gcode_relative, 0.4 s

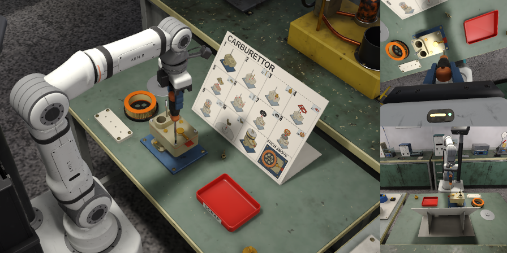R 387 37 282, -1 0 -100, -17 -99 0, 31. Base. Camera -184 -829 1292, 40 55 -73, 81 -58 0

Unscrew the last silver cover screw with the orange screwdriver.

G91 G1 X-1.7 Y-2.5 Z0.3 A-0.2 B-0.1 C-49.6 S0.0
